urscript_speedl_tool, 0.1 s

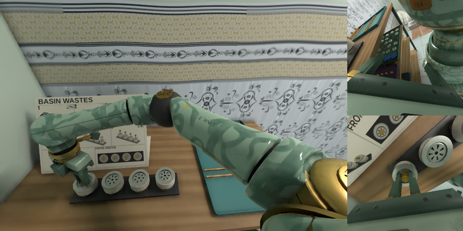R -299 432 279, 0 100 0, 93 0 -37, 19. L -142 524 9, 84 45 30, -6 63 -77, 110. Base. Head -43 33. Camera 506, 0 54 84, 100 0 0

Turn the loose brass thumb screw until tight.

speedl(in_tool([0.000, 0.000, 0.000, 0.00, 0.00, 0.00]), a=5) # right
rq_move(177) # right
speedl(in_tool([0.000, 0.000, 0.000, 0.00, 0.00, 0.00]), a=5) # left
rq_move(0) # left
set_base([0.000, 0.000, 0.00])
set_head([0.00, 0.00])
